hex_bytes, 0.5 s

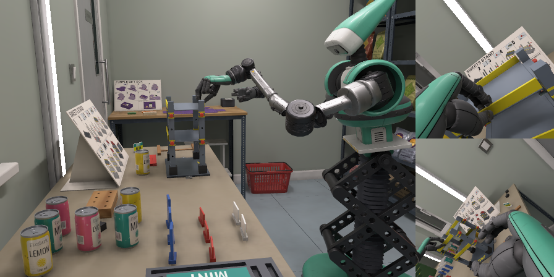R 173 149 1874, -14 -1 -99, -99 9 14, 37, tips 15 21 125, 24 72 126, 7 73 126, -10 40 66, -21 39 60. L -25 145 1422, -47 88 -10, 86 48 17, 0, tips 16 -41 123, 24 -52 125, 7 -54 125, -10 -43 56, -22 -42 51. Base. Camera 1229, 0 20 98, 100 2 0

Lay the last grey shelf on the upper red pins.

8008008008008008009D98008008008008008008008008008008008008008008007F284C8907F97ED80FFFF7C88F18BC82D76985F81177686C800800800800800800800800800
